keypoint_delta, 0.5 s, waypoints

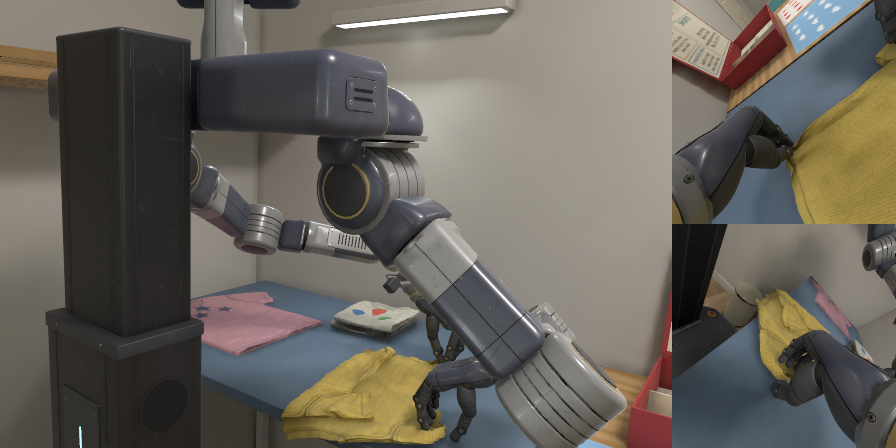R 189 466 868, -10 99 11, -87 -14 46, 33, tips 15 23 124, 21 71 126, 4 71 126, -13 71 121, -27 73 110. L 242 453 1129, 3 100 2, -88 2 47, 0, tips 15 -42 124, 21 -53 126, 2 -47 125, -13 -47 122, -27 -49 110. Base. Camera 484, 1 16 99, 100 -4 0

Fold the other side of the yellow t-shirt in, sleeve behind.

R498502501489499507512503494t501511498i500493498m500496499r500493500l500493500 L500500500t505464480i498524489m503509494l500500500
